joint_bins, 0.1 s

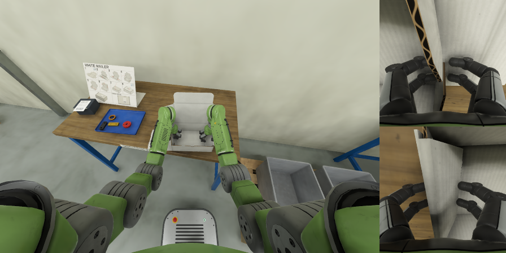R joints -8 9 37 61 129 136 49, 549 -133 19, 0 0 -100, 4 100 0, 53, tips 18 -35 134, 18 34 134, -18 34 134, -18 -35 133. L joints -9 27 1 79 134 126 52, 588 118 -2, 11 0 -99, 3 100 0, 17, tips 18 17 127, 18 -16 126, -18 -17 130, -18 17 130. Torso joints 767. Base. Head 0 52. Camera 102 -1 727, 62 0 -79, 0 -100 0

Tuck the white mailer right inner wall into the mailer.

128 128 128 128 128 128 128 106 128 128 128 128 129 128 128 128 128 128 128 128 128 128 128 128 128 128 128 34 128 127 127 128 131 126 128 131 127 128 125 127 128 128 128 128 128 128
